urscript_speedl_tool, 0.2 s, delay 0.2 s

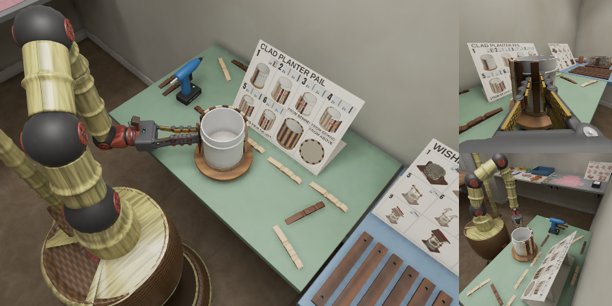R -119 849 637, 100 0 5, 5 0 -100, 18. Base. Camera 1001, 0 83 55, 100 0 0

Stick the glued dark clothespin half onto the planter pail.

speedl(in_tool([0.003, 0.003, 0.005, 0.00, 0.00, 0.00]), a=5)
rq_move(225)
set_base([0.000, 0.000, 0.00])
